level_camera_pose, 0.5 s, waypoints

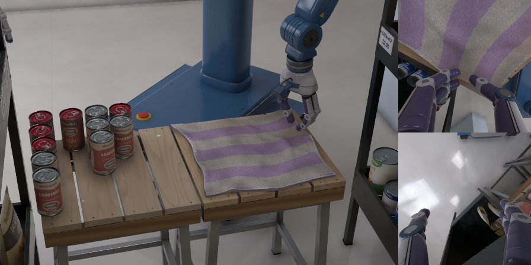R -514 677 1487, 0 100 0, 83 0 -56, 126, tips 0 -75 146, 12 74 147, -12 74 147. L 245 837 1350, 6 100 5, -72 0 70, 16, tips 0 17 146, 12 -16 147, -12 -16 147. Camera 1358, 1 54 84, 100 -1 0
R372669622500600500583500444126t500500500i500500500m500500500 L561709587506600505428500570016t500500500i500500500m500500500

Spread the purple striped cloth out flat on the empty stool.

R371669622500600500583500444126 L557693582513599506423506564030t500508500i500493500m500493500
